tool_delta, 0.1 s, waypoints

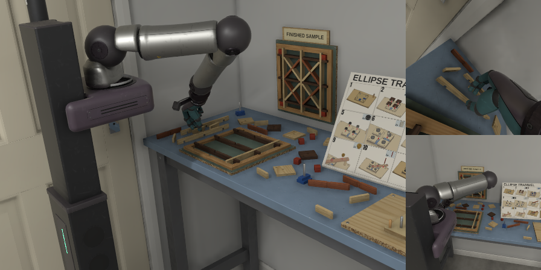R -72 583 1658, 21 95 21, -57 -6 82, 20, tips 15 30 125, 24 65 126, 7 65 125, -10 40 66, -22 39 60. Base. Camera 1508, -3 35 94, 100 8 0

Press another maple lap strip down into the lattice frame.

R505498507500500500501t500500500i500500500m500500500r500500500l500500500 B500499500
